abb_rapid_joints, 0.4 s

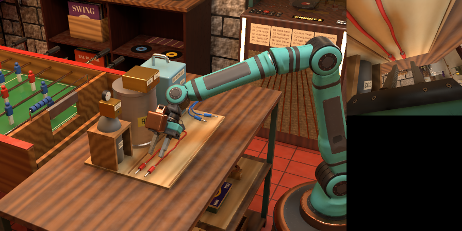R joints -40 9 99 51 51 -81, 568 601 72, -6 74 -67, -100 -8 0, 33. Camera -278 1702 1029, 49 -71 -50, -83 -56 -2
MoveAbsJ [-39.9,9.4,99.5,51.2,51.4,-81.2], vmax, fine, tool0;
g_MoveTo 33.0;

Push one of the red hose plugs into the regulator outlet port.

MoveAbsJ [-40.4,10.4,99.5,51.7,51.0,-82.2], vmax, fine, tool0;
